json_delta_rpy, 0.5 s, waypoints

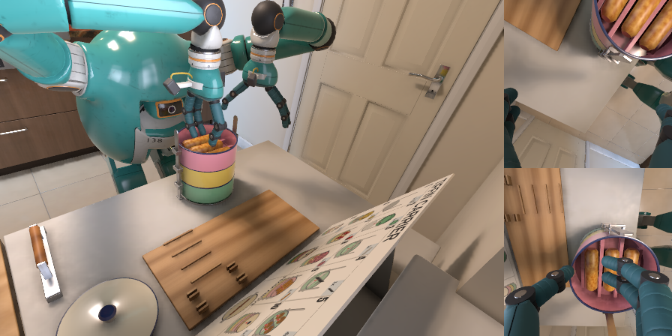R 421 -41 996, 3 1 -100, -100 -6 -3, 35, tips 0 -27 146, 12 25 146, -12 25 146. L 379 143 985, 1 -1 -100, -87 -49 0, 126, tips 0 91 135, 12 -90 136, -12 -91 136. Camera 862 -325 1283, -58 58 -57, 64 76 12

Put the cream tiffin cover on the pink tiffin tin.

{"right": {"position": {"x": 105.2, "y": -153.2, "z": -42.7}, "rotation": {"roll": -0.6, "pitch": 0.8, "yaw": 14.7}, "thumb": {"thumb_x": 0.0, "thumb_y": -0.3, "thumb_z": 0.0}, "index": {"index_x": 0.0, "index_y": 0.4, "index_z": -0.1}, "middle": {"middle_x": 0.0, "middle_y": 0.4, "middle_z": -0.1}}, "left": {"position": {"x": 0.0, "y": -0.1, "z": 0.2}, "thumb": {"thumb_x": 0.0, "thumb_y": 0.0, "thumb_z": -0.1}, "index": {"index_x": 0.0, "index_y": -0.6, "index_z": -0.5}, "middle": {"middle_x": 0.0, "middle_y": 0.5, "middle_z": -0.4}}}
